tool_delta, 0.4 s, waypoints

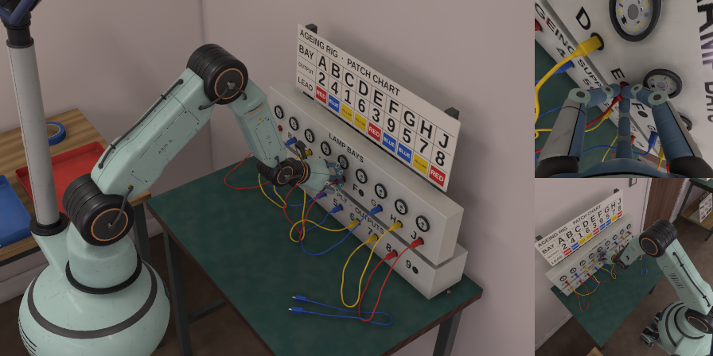R 188 1154 1436, 68 54 50, 73 -42 -54, 5, tips 0 -14 145, 5 2 144, -11 7 146. Base. Camera 2090, 0 63 78, 100 0 0

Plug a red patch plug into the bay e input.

R500500501500500499506t500499500i505502500m497501500 B500500500
